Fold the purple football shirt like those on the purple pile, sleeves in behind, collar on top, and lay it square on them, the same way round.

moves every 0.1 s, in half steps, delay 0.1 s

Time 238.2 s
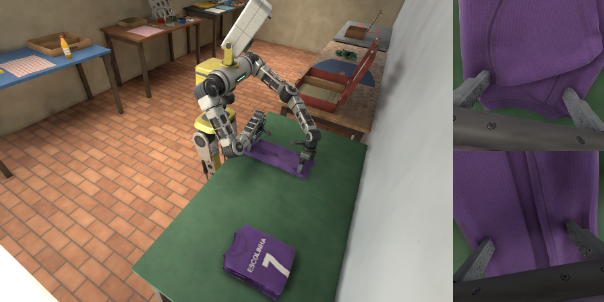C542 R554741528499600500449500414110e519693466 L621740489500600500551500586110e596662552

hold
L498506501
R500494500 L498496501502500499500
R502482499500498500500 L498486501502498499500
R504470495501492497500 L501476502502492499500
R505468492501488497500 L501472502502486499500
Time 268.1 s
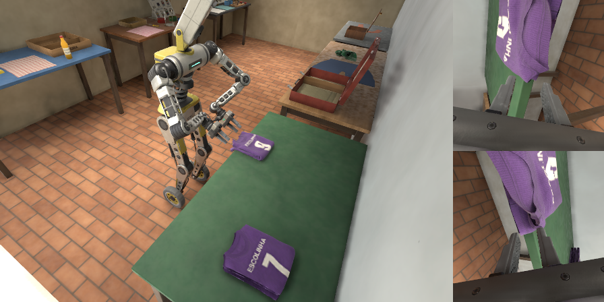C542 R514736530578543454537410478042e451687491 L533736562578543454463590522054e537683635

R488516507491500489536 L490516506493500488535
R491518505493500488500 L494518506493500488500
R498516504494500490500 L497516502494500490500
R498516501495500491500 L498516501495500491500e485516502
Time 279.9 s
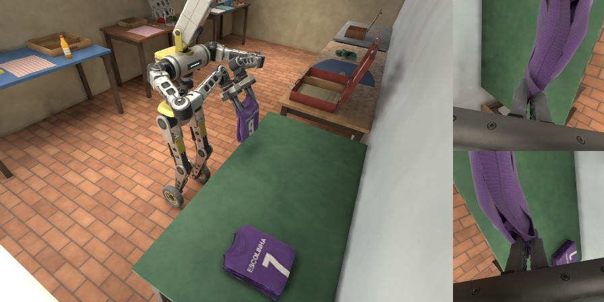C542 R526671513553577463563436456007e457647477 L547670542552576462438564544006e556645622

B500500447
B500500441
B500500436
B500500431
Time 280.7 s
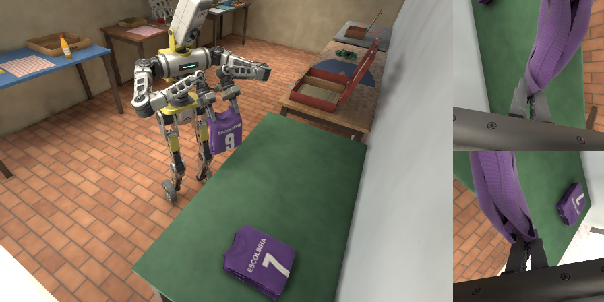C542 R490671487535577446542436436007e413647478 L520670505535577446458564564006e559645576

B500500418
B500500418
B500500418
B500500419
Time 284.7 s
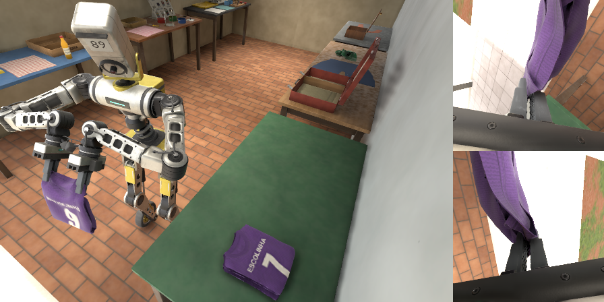C542 R352671385479577440475436428007e298647442 L385671373478577440526564572006e464645386

B520500500
B512500500
B505500501
B502500506
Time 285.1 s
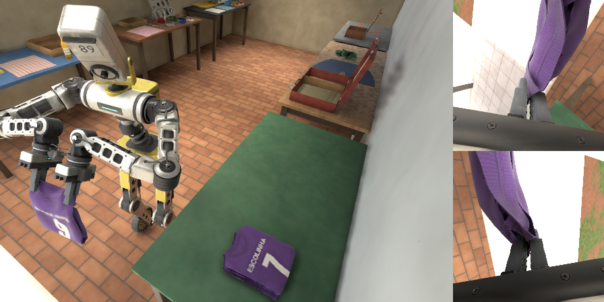C542 R348671376478577440474436428007e294647432 L381671364478577440526564572006e461645377

B504500515
B508500525
R501502497500500500500 B512500534
B515500542
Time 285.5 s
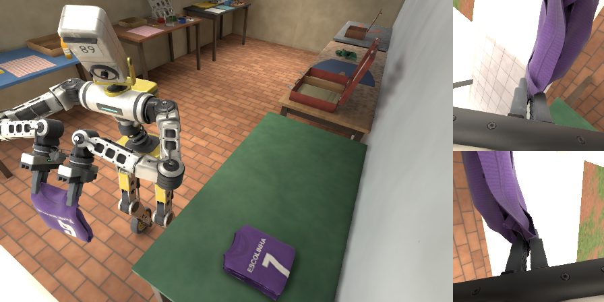C542 R352670372481577439478436427007e296647426 L386670362481577439523564573006e464645378

R502500499 L502500499 B517501550
B519501558
B521501564
B522501569
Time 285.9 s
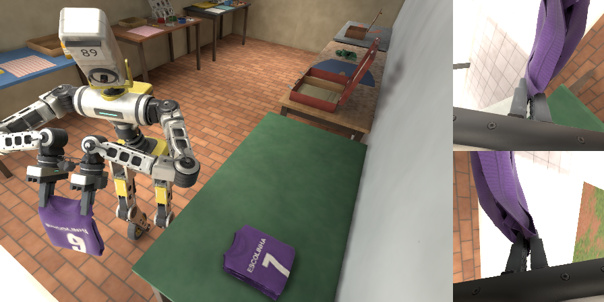C542 R367671359491577436489436424007e303647404 L402670354490577437512564576006e477645382

L501500502500498500500 B524502573
B525502577
R503500501 L502500499 B526502579
R503500501500498500500 B526502580
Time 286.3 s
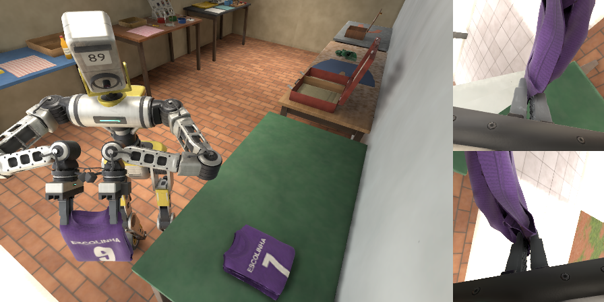C542 R392671345505577436506436424007e320647374 L428671348505577436494564576006e495645391

B526502579
B525502578
B525502576
B524502573
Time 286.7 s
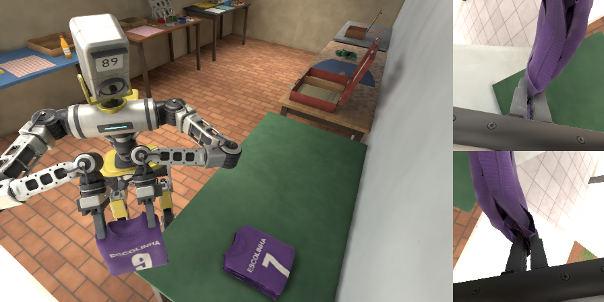C542 R423671336521577439525436427007e346647347 L457671347520577439476564573006e511645406

B522501568
B520501562
B518501555
R497498499 B516501548
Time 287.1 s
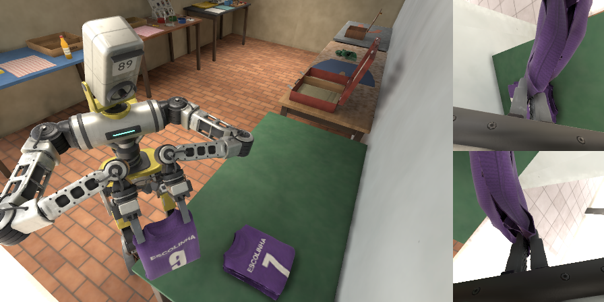C542 R451671334533577445540436434007e373647329 L481671352533577445461564566006e522645421

B513501540
L497498499 B510500532
R498500501 B507500523
B504500513
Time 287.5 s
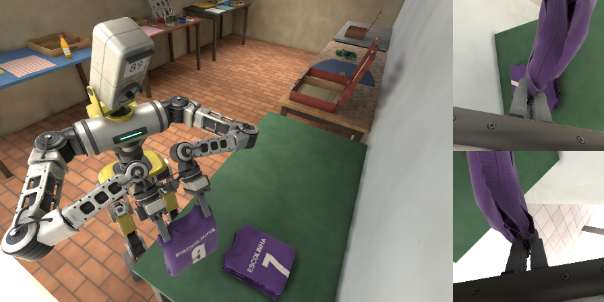C542 R468671336540577450548436440007e391647321 L495671358540577449453564560006e527645431

R497500499 L499500498
B500500501
B501500502
B502500504
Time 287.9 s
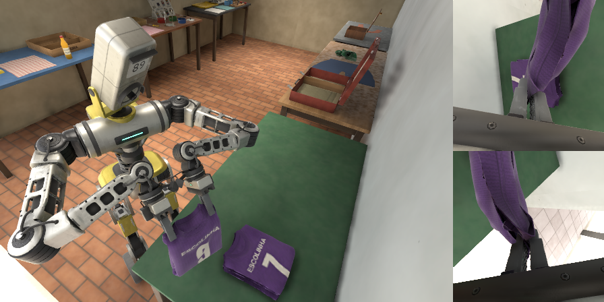C542 R470671337541577451549436441007e394647320 L497670359541577450451564559006e528645433

B502500506
B502500507
B503500508
B503500510
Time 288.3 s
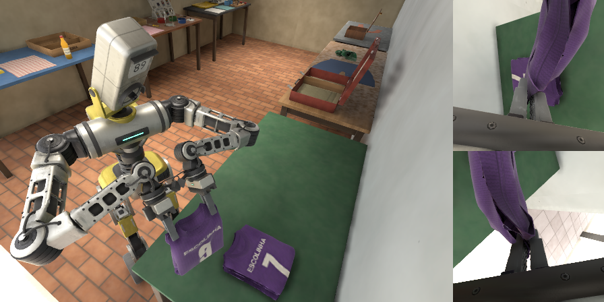C542 R472671337542577451550436442007e396647319 L499670360542577451450564558006e528645435

B504500511
B504500512
B504500513
B504500514
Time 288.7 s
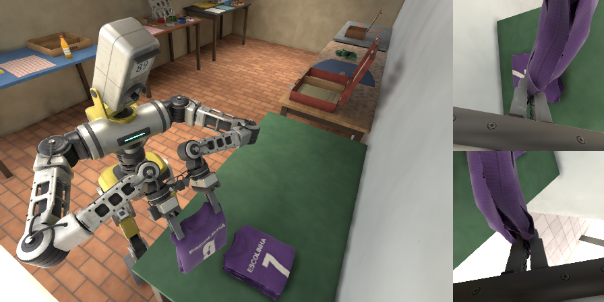C542 R476671338544577453552436444007e401647317 L503670362543577453448564557006e529645437

B505500515
B505500516
B505500516
B506500516
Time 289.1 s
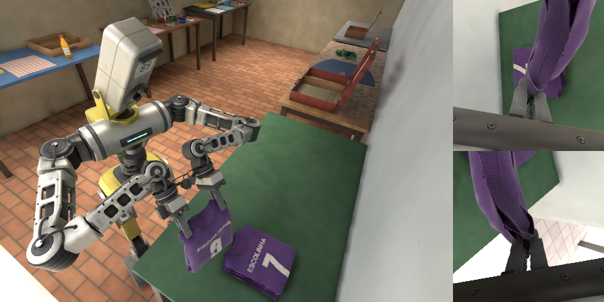C542 R482671340546577455554436446007e408647316 L507670365545577455446564554006e530645441

B506500517
B506500518
B506500518
B505500517
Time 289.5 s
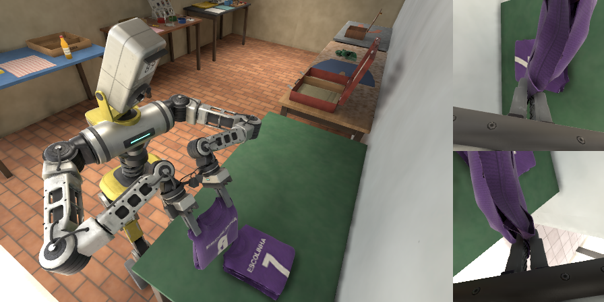C542 R489671342548577457557436449007e416647314 L513670368548577457443564551006e531645446

B505500517
B506500517
B506500516
B505500515
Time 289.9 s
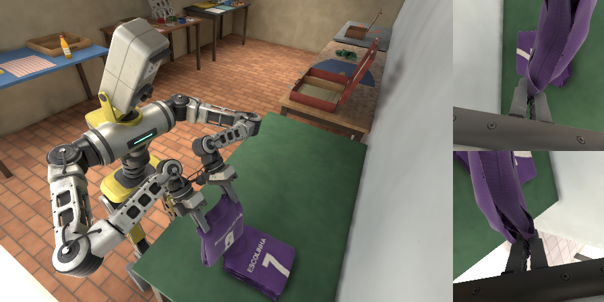C542 R495670345550577460560436452007e424647312 L517670372550577460440564548006e532645450

B505500515
B505500515
B504500514
B504501512
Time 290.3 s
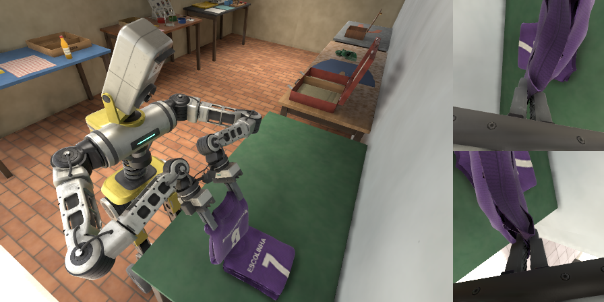C542 R501671347552577462562436455007e431647312 L522670375552577462438564545006e533645454

B504501511
B503500510
B502499509
B502500507
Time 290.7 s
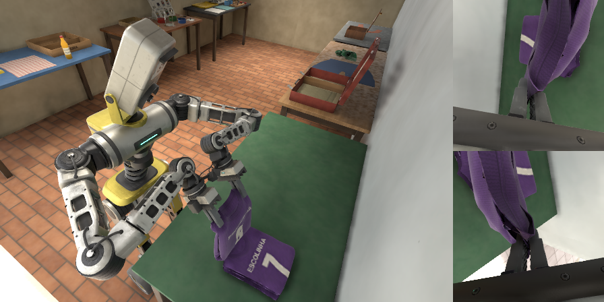C542 R505671349553577464564436457007e436647311 L525671378553577464437564543006e533645458

B502500506
B502500505
hold
B501500501
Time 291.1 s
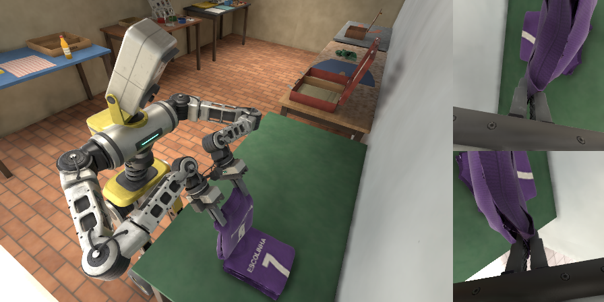C542 R507671350554577465564436458007e439647311 L527670380554577465436564542006e533645459

hold
hold
hold
hold
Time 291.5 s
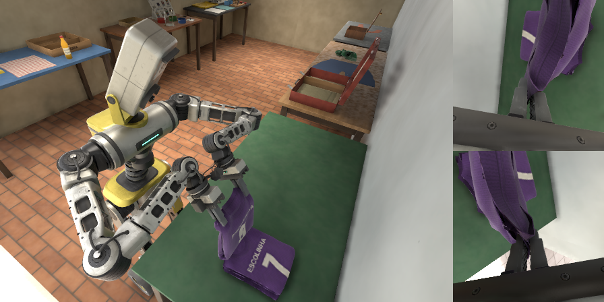C542 R507671350554577465564436459007e439647311 L527670380554577465436564542006e533645460

hold
hold
hold
hold
hold
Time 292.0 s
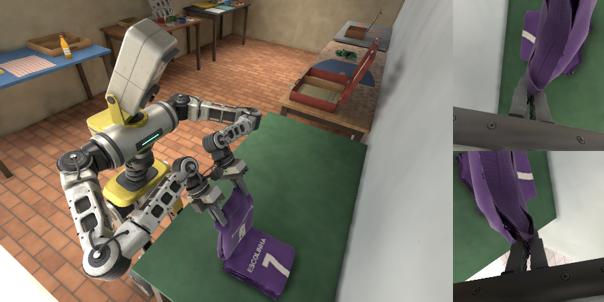C542 R507671350554577465564436459007e439647311 L527670380554577465436564542006e533645460

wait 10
R506500499 L505500501
R513498499 L512500500
R519498496 L518500494
R524498490 L522498489500498500500
R529500485500498500500 L527498486
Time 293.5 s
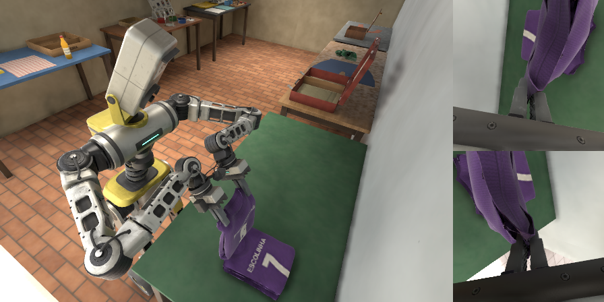C542 R510670350554577465564436459007e440647312 L529670379554577465436564542006e533645460

R534500482500496500500 L530500484500496500500
R537500480500496500500 L535500484
R541498478500496500500 L538498482499496498500
R545498478499496498500 L542498480497496499500
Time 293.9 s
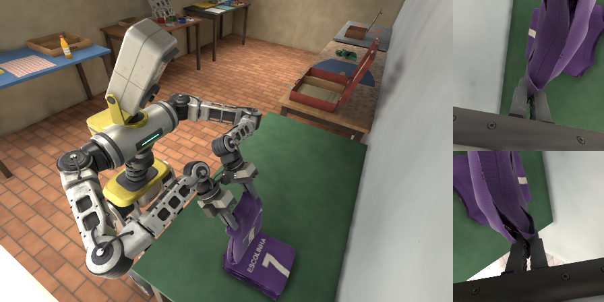C542 R517670346554577466565436460007e441646312 L536670376554577467435564541006e533644459

R547500477499496498500 L543500479498496501500
R548500476500496500500 L544500476500496500500
R550500475500494500500 L547500477500496500500
R554500473 L547500477500496500500
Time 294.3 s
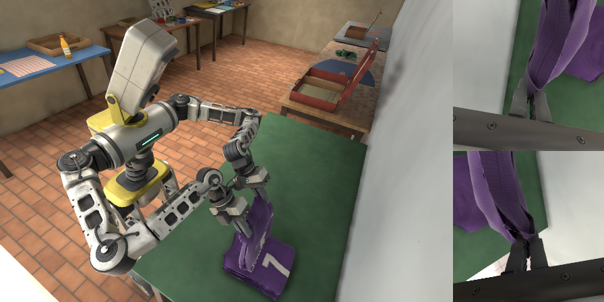C542 R527670341555577468566436461007e443646314 L545670371556577468434564539006e533644457

R555500474500496500500 L548500476500496500500
R554500473500494500500 L550502475499494498500
R554502473499494498500 L550502475
R554502473499496498500 L548502476500496500500
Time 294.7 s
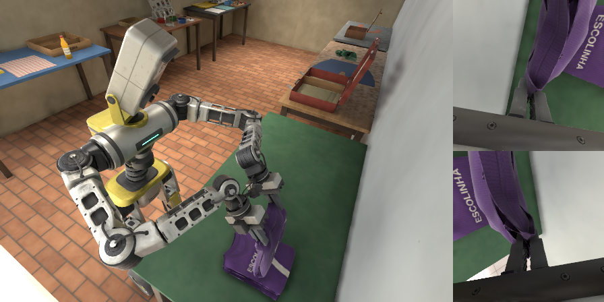C542 R539671335556577470568436464007e447645317 L556671366557577470432564536006e532644453

R552504474 L547504477498496501500
R547504477500498500500 L545506478
R545506478 L545506478
R545510478 L545510478
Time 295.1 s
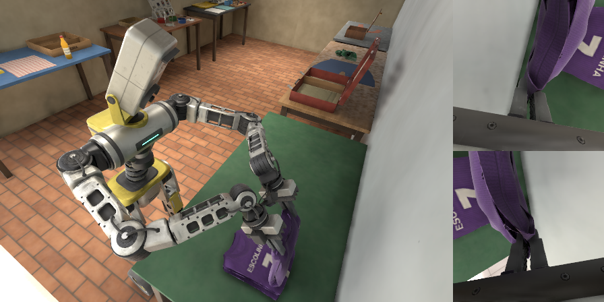C542 R551671329557577471568436465007e453644322 L567672361557577471431564535006e531644447

R545514478 L543514479
R535518481 L534518482
R523520488 L523520488
R510520494 L512520493e498502492
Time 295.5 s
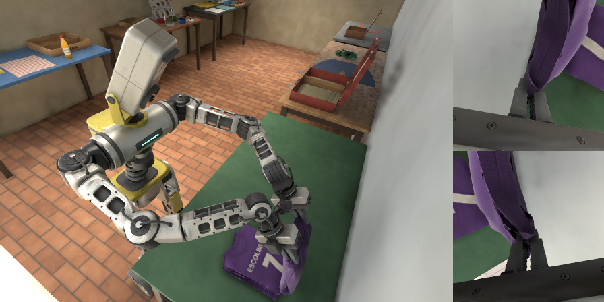C542 R560675325557577472569436465007e458643329 L576675356557577471431564535006e530644442

R502520499 L503520498e500500500
R500520500 L500518500e500506500
R500516500 L498516501
R500510500 L500508500
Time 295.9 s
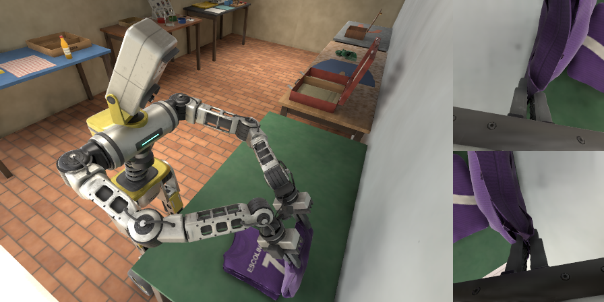C542 R562679324557577471568436465007e459645331 L578679355557577471432564535006e529645441

L500502500
hold
hold
hold
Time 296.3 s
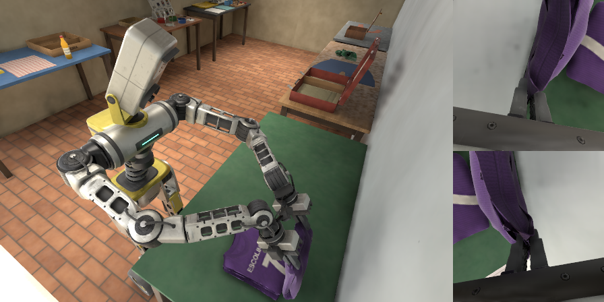C542 R562680324557577471568436465007e459646331 L577680355557577471432564535006e529646441

hold
hold
hold
hold
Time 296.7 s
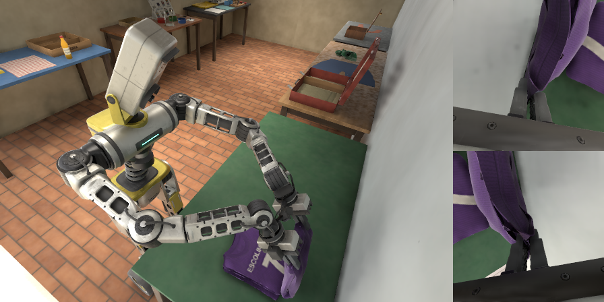C542 R562680324557577471568436465007e459646331 L577680355557577471432564535006e529646441

hold
hold
hold
hold
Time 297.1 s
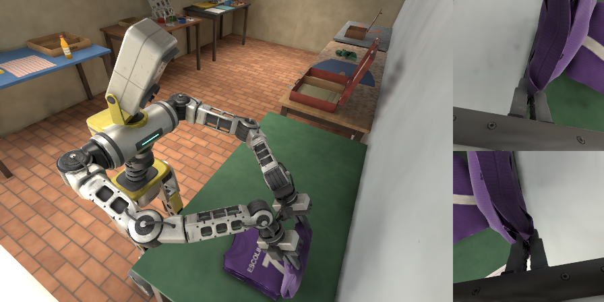C542 R562680324557577471568436465007e459646331 L577680355557577471432564535006e529646441

hold
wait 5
R498500501 L498500501500498500500
R493504504498498501500 L493504504
R485508506 L487508505
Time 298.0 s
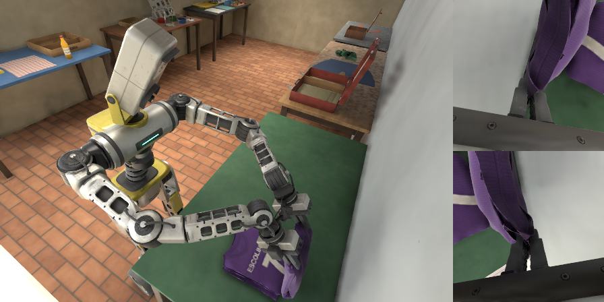C542 R561680324557577471568436465007e459646330 L577680355557577471432564534006e529646441

R482512509 L485514509
R480516510499500498500 L481516511
R480518510e481508479 L478518511499500498500
R478518511498500497500 L478518511498500497500
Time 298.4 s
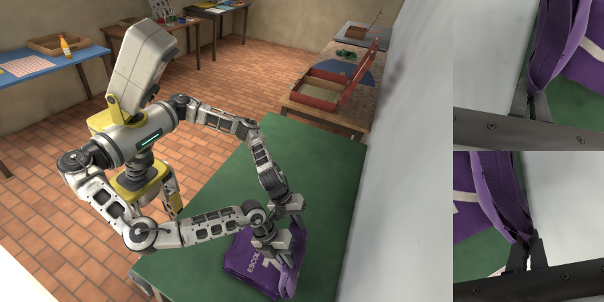C542 R557683326558576471568435466007e456649327 L573683357558576471432565534006e530648444

R475520513497500495500 L475520513498498497500
R473524514497500495500 L473522514497498495500
R473524514497500495500 L473524514496500493500
R471524515496498493500 L471526515496500493500
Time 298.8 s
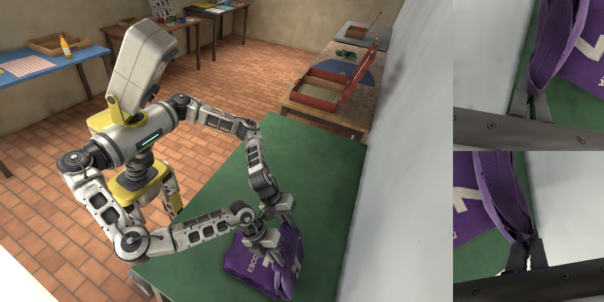C542 R552688329561573469565432467007e451652322 L568688360561573470434568532006e530651448

R470526513495498491500 L471526515498500492500
R470528513495500491500 L469526514497500490500
R470528516495500491500 L470528516494500490500
R470528516495500491500 L470530516494500490500
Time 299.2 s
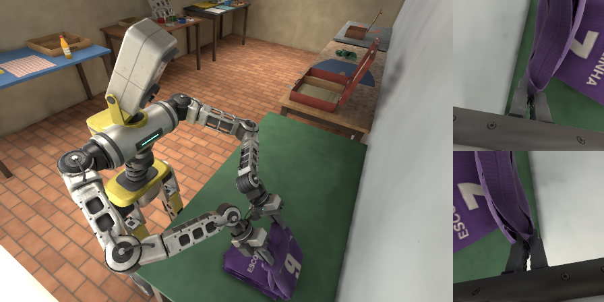C542 R545694332565568467561427470007e445657318 L561694363566568468439573531006e530656453

R470530516496500489500 L470530516495500491500
R471532515496500489500 L470530516495500491500
R470532513494500490500 L470532516494500490500e494518510
R473528514495500491500 L473530514496498489500
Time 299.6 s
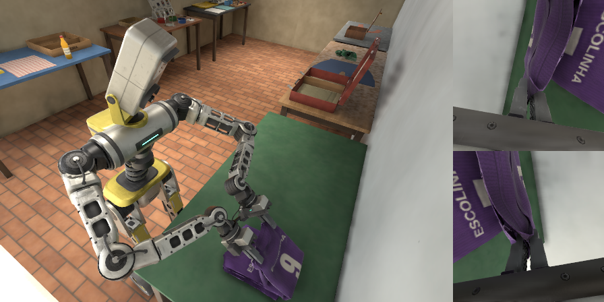C542 R539701335571561465555421472007e440663316 L554700367570562465445579528006e529661457

R482518509497500495500 L484518507
L494506501499500498500
hold
hold
hold
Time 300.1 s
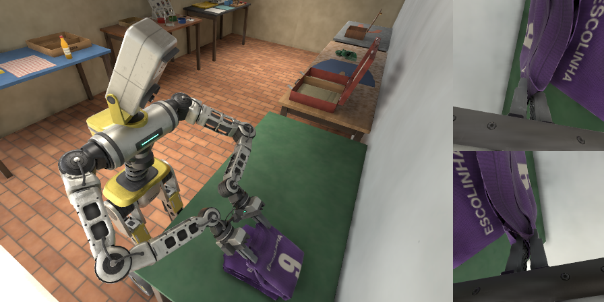C542 R536704337572558464552419474007e436667316 L551704368573558464448581526006e528663458

hold
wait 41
R490516506497500495500 L490514506497500495500
R478530513494500490500 L478528513495502491500
R471534515495500487500 L471532515494502490500
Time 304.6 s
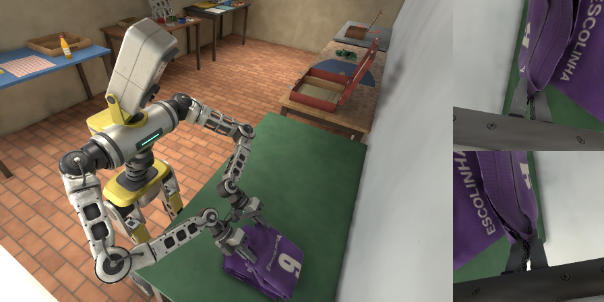C542 R534706338574556463550417475007e436668316 L550706369574556463450583525006e528664458

R473532514495500487500 L473530514493500488500
R475532513493500488500 L475532513493500488500
R477532512492500486500 L475532513493500488500
R478528511492498486500e481522504 L477530512494500485500
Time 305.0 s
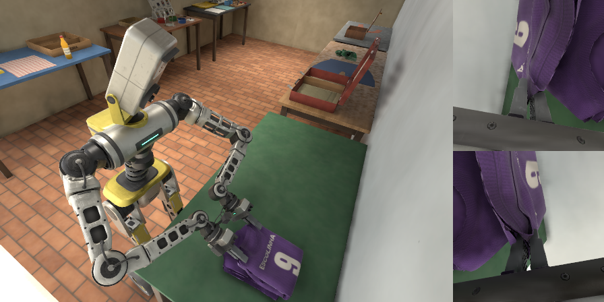C542 R528713340579547460542412479007e431675317 L544713372578548460457588522006e526670460

R478528511493498488500e484520505 L478528511494500485500
R480528510495500487500e485522509 L480526510493500488500
R482526509496500489500 L482524509494500490500
R485524509495500491500 L484524507497500490500
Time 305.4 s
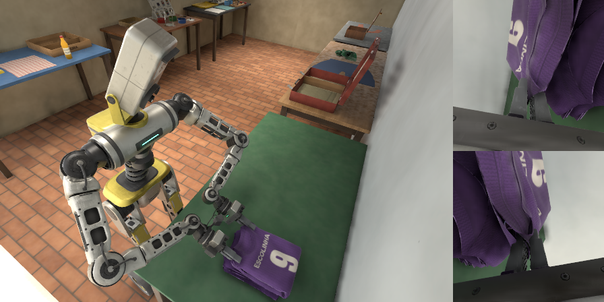C542 R524719343583537459533407483007e427680318 L540719374582538458466593517006e522676461

R485522506495500491500 L486524508497500490500
R488520507496500493500 L488520507496500493500
R489518504497500495500 L490516506497500495500
R491516505 L491514505
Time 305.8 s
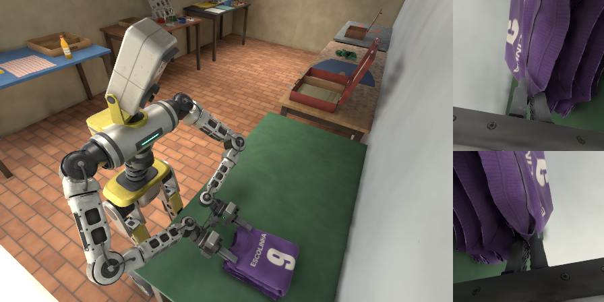C542 R521723344585530457527405487006e424684320 L537722376585530457473595514006e520680460

hold
hold
hold
hold
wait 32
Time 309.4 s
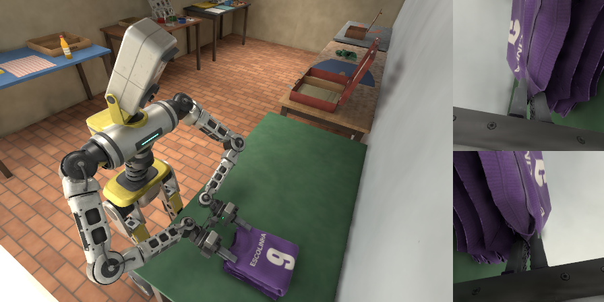C542 R521723344586528457525404488006e424684321 L537723376586528457475596513006e519681460

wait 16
R494508501502500503500 L495508503502500503500
R494500501501500502500 L495500503501500502500e505496497
R494496501500500500500 L497494502500500500500
R497492502499500498500 L498490501499500498500
R500492500
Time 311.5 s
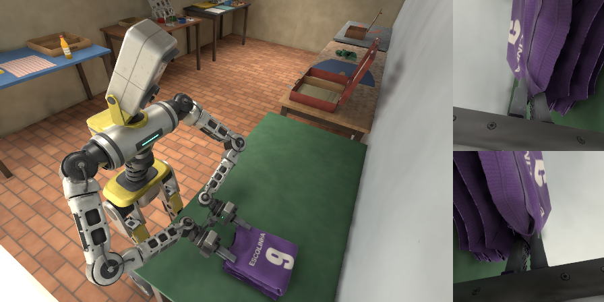C542 R520722345586528457525404488007e423685320 L536722376585529457475596513006e520681460

R500496500499500498500
L500500500
R500502500
hold
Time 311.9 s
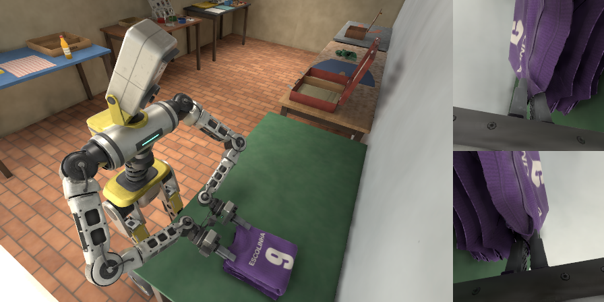C542 R520721345586527457524404488007e423685320 L536721376586528457475596513006e520680460

hold
hold
R500498500500500500511 L500500500499500498512
R500496500 L500496500499498498500
R500492500500502500500 L499492498
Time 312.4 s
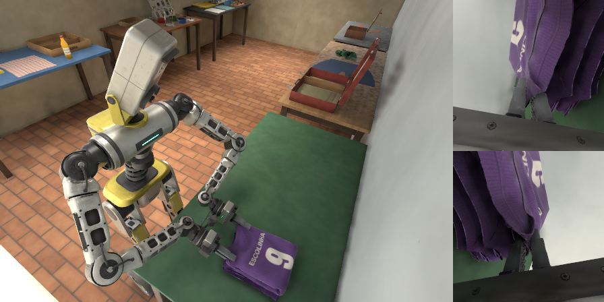C542 R520721345586527457524404488018e423685320 L536721376586527457476596512018e520680460

R498490501 L497490499
R498490501 L498492501
hold
L500498500
